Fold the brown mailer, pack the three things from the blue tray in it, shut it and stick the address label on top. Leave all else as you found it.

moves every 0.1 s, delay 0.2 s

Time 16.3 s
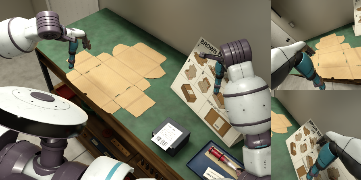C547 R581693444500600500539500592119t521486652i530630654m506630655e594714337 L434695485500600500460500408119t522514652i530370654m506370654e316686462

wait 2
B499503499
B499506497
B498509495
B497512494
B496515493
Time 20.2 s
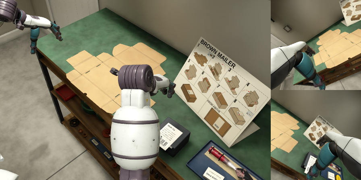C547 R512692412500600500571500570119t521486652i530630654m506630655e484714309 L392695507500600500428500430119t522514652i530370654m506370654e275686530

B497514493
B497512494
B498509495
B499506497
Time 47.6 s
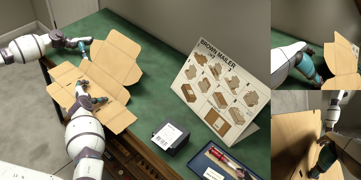C547 R445751480554552566425494566119t519490651i530631653m505630655e458694321 L443746546563543436425514436119t522514652i530370654m506370655e298720497

hold
hold
hold
Ri506495502
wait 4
L487499497500495500500
L474496492500490500500
L470490487500486500500e435503502
L476484484500484500500e438491509
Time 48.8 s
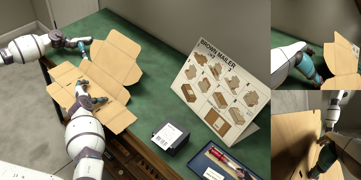C547 R445751480554552566425494566119t519490651i530630653m505630655e457694321 L442746545565543437427514434119t522514652i530370654m506370655e295721497

Ri506495502 L485488484499486500500e454489507
L494495483499490499500e474498499
L499497484499492499500e487510489
L500497483499493500500
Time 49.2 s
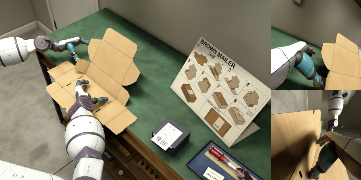C547 R445750481554552566425494566119t519489651i530630654m505630655e458694321 L431741540577544453443514419119t520513652i530370654m506370655e269719499

L501496484499491500500t502502500
L505500485500489500500e515549444
L508505486500487500500
L510507486499486500500
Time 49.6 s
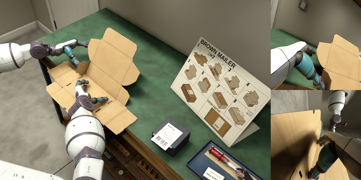C547 R445750481554552566425494566119t519489651i530630654m505630655e458694321 L430738533582543463453514413119t521513652i530370654m506370655e266728490

Ri505495502 L507507490499489500500
L499503499500500501500t501501500e504507488
L492499508500510501500e483482530
L488497513500515501500e474468551
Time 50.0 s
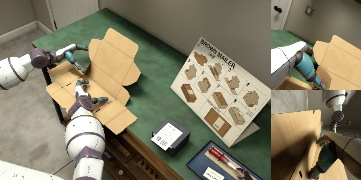C547 R445751480554552566425494566119t519489651i530630653m505630655e458694321 L433739528588543477469514406119t522514652i530370653m506370655e276745465

L486498513499517501500t500499500e474463551
Rt507503501 L485498509499517501500e479467541
L484496506499517500500t499499500e488478526
L484496503499517500500e498491511
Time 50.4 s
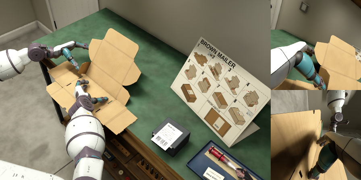C547 R445751480553552566425494566119t519489651i530630654m505630655e458694321 L428738530581544462452514414119t523515652i530370654m506370655e268735481

L478491505500516500500t499491502i500503501m500503500e498496505
L464483508500513500500i500505501m500505500
L458479508504513501500
L468478503512518501500i500505500m500504499
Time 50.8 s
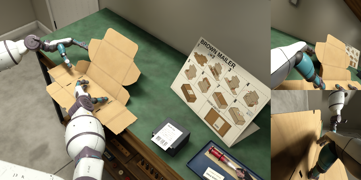C547 R445751480553552566425494566119t519489651i530630654m505630655e458694321 L420735531570544444433514427119t522512652i530371654m506371655e264729488

L482481496518522502500t500499500i500504500m500504500
R502510500 L492484493521524502500t500497501i500502501m499500500
R500504498 L496486491521525502500t500487502i500507502m500503501
R495493495498501499500 L496486491521526502500t500501500i500501500m500501500
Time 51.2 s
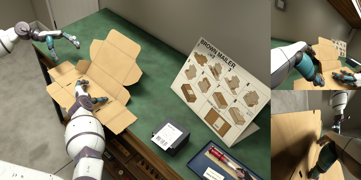C547 R445751481553552566425494565119t519489651i530629654m505630655e458694321 L405726531555555437418523448107t521505653i530378655m506377654e258723494

R483486488499502499500t507502501i505495502e499498489 L499486488522526503500t500496500i500504500m500503500
R465488476500502498500t502500501 L505486482522525503500t500493501i500505501m500504500
R453493466501503498500t497497501i497503499 L515487474522525502500t500489501i500506501m500504500
R448498463502503498500t496496500i495505498 L527491467522525502500t500507499i500496499m500499500
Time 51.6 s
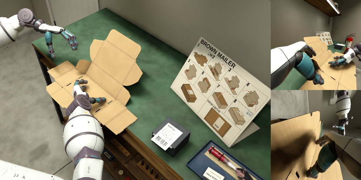C547 R442748478555553565426495567115t525492652i535625655m505630655e458693319 L403721527531576443405531490101t521501654i530382655m506379655e266714503

R449498465502503498500t497496499 L536493462522525502500
R451499465502503498500i498503499 L540496460522524503500t500511498
R452502466502503498500e473526475 L540497460522524503500
R454510468502503498500e471526477 L539496459522524502500
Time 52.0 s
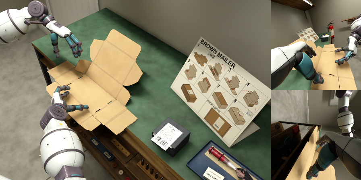C547 R421745463559550564428496570119t522488652i530626655m505630655e449704306 L412718514512593464409524533100t521501654i530381655m506380655e283708509

R464524475502503499500e470526480 L535507462519521501500
R481543487e470525485 L527528471513515501500
R498551501500500500500 L518549481507509501500
R511540513 L511558490
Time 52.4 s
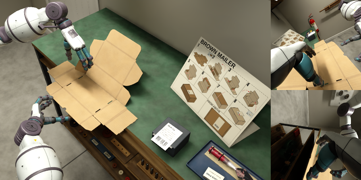C547 R403750450563547562431495573119t522487652i530629654m505630655e437715296 L428718498501600493426505567105t521505653i530379655m506379655e306701510

R519523519 L506554495
R523509522 L502543497
R521502518 L500532498
R511500509 L500526499
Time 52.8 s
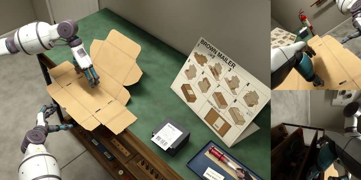C547 R406766454563547562432495573119t522487652i530629654m505630655e431722297 L434740493499600500432500573105t521505653i530379655m506379655e310708504

R502500502 L500519500
L499510500501500500500
hold
hold
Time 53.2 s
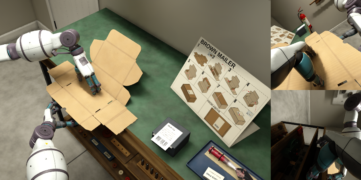C547 R412766458563547562432495573119t522487652i530629654m505630655e433721301 L435750492501600499432502573105t521505653i530379655m506379654e309712501

hold
hold
hold
Lt501500500
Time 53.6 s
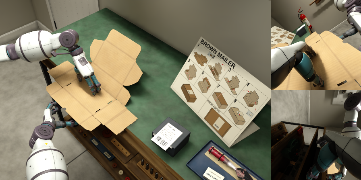C547 R411766458563547562432495573119t522487652i530629654m505630655e433721301 L434750492502600499432502573105t521505653i530379655m506379654e309712501

hold
R501499501
R501488501 Lm499499502
R502476501
R500470500
R499470499 Lm500498502
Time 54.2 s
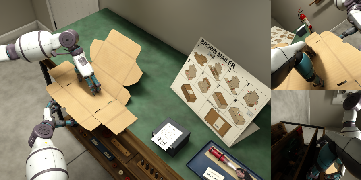C547 R412763458563547562432495573119t522487652i530629654m506630655e434720301 L434750492502600499432502573105t521505653i530379655m506380654e309712501

R500470500m499500499e515485503
R504470503 Le500498502
R510473509m497501499
R515477514 Lm500497501
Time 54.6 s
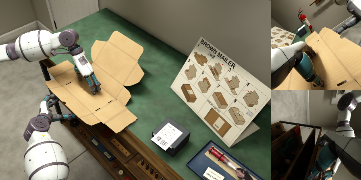C547 R411750458563547562431496573119t522487652i530629654m508629655e440714302 L435749492502600499432502573105t521506653i530379655m506380655e309712501

R520482518 Lt502499501
R523487521m495502500
R524492523m494502500 Lm500497500
R526497523 Lt502499500m500496500
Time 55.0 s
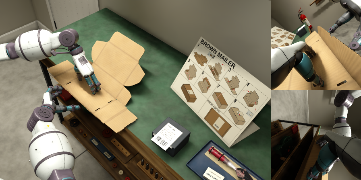C547 R417741463562547562431496572119t522487652i530629654m508630654e446708307 L434749492502600499432502573105t521505653i530379655m506380655e309711502

R525502523 L499509500
R521505519m498499501
R502503501t499500500m501499501
R484499483t497501500m503499500
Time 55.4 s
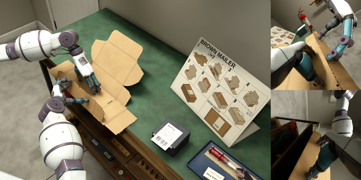C547 R426740472562547563431495572119t523486651i530629654m503632654e450705314 L434750492502600499431502573105t522505654i530379655m505379654e309712502

R473503473m503499500e491506479
R470510473
R466514487500504500500m501499500 Lt500500499m500498501
R462514503500508500500
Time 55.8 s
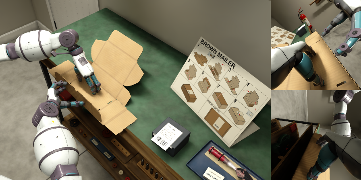C547 R419740465563547562431495573119t521486651i530629654m505631654e448707310 L434750492502600499431502573105t522505653i530379655m506379654e309712502

R463511518500509500500t501500500
R467508528500509499500e470540543
R472507533500508499500 Lt499500501
R476507531500506500500
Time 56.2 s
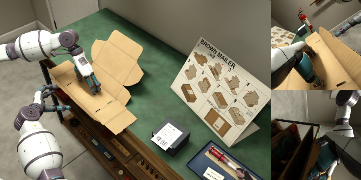C547 R404745467569547556439495579119t521486651i530629654m506630654e437721314 L434750492503600499431502573106t522505652i530379655m505379654e308712501

R485505519
R495502507500501500500 Lm501497502
hold
hold
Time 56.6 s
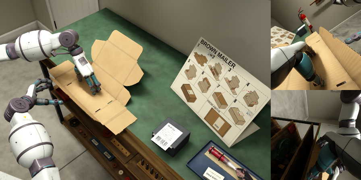C547 R395747477573546550445495583119t522486651i530630654m506630654e426733330 L434750492502600499431502573105t522504654i530379655m505379654e309712502

hold
hold
hold
R502501501
hold
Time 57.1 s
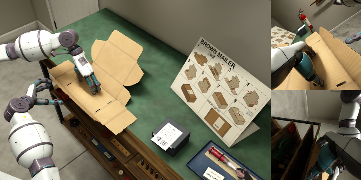C547 R395747477573546550445495583119t522486651i530630654m506630654e426733330 L434750492503600499431503573105t522505654i530379655m506379655e308712501

R501501501 Lm500497500
hold
Lt499500499
hold
hold
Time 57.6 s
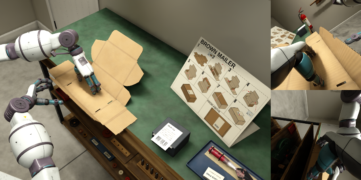C547 R396748477573546550445495583119t522486651i530630654m506630654e426733330 L434750492503600499431502573105t521505654i530379655m506379655e308712502

Lt499500500
hold
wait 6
R501497510500509500500 Lt499500501
R502492518500518500500
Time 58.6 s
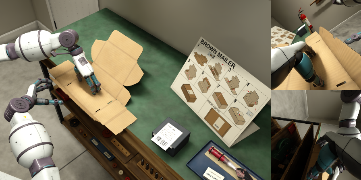C547 R396748477573546550445495583119t522486651i530630654m506630654e426733330 L434750492502600499431502573106t521505653i530379655m506379654e308712501

R505487518500521500500e467521540
R511485511500522500500m499501500e472515536 Lt500499500
R516486502500522500500e474512529
R516490494500522500500e474512522 Lm501498501
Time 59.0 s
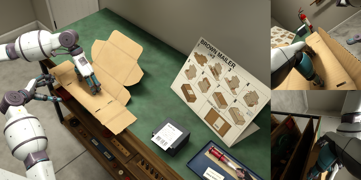C547 R397745481581547535463495593119t522486651i530630654m507630654e416740341 L434750492502600499431502573105t521505654i530379655m506379654e309712501

R513494487500522500500m498499501e475511516
R509498485500519500500
R503500496500505499500
R497501509500491499500 Lm501498502
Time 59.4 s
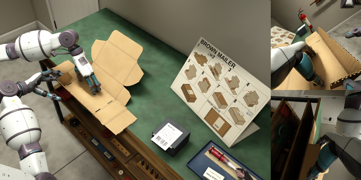C547 R403740478588547508493495600119t522486651i530630654m506632654e406744350 L434750492502600499431502573106t521505654i530379655m506379654e308712502

R490503511500483500500m500498500 Lt500501499
R482505504500481501500
R469505485500481502500e517495470
R464502467501483505500m501500500e515496458 Lm500497501
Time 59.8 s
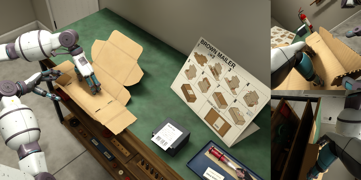C547 R402740479587547514487495599119t522486651i530630654m505631655e407744349 L435750492503600499431502573105t521505653i530379655m506379655e308712501

R482496454503490515500e517493446
R508489449503497526500e522485438
R525486449503502532500e526477434 Lt501500500
R530485450503504534500e527470432 Lm500498500
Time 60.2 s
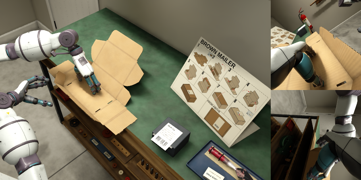C547 R389741468577554533466491594119t522486651i530630654m506630655e414741333 L434750492503600499431503573106t521505653i530379655m506379655e308712501

R531486452503505534500e526464431
R530488455502507534500e523459432
R529491462501510533500e516461443 Lt501499501
R528494470500513532500e510467454
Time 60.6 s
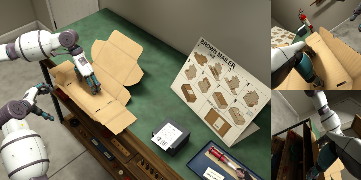C547 R399736447545582534479473594119t522486651i530630654m506630655e425729304 L434750492503600499431503573106t521506653i530379655m506379654e308712502

R527499476498515531500e506474464
R526501479497517530500e503477470
R526501481497517529500
R525502481498517529500
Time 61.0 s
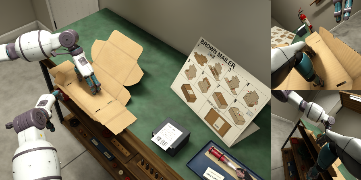C547 R409733433508595530510470595119t522486651i530630654m506630655e430715283 L434750492502600499431502573106t521505653i530379655m506379654e309712502

R525503480498517529500
R525503479497516529500
R526504479497516529500
R525505479498516529500
